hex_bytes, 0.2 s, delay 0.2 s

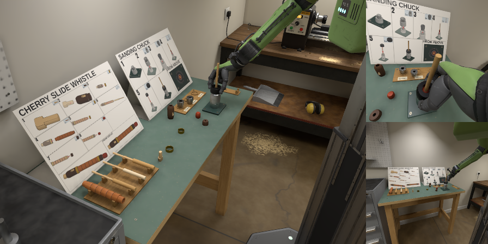R 161 640 1245, -24 93 -27, -56 10 82, 50, tips 15 14 125, 24 80 126, 6 79 126, -10 40 66. Base. Camera 741, 1 55 84, 100 -2 0

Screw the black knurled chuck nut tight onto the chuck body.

7FE8037FA8437F85CCAC38037C98018017C9800800830801800800800800800800
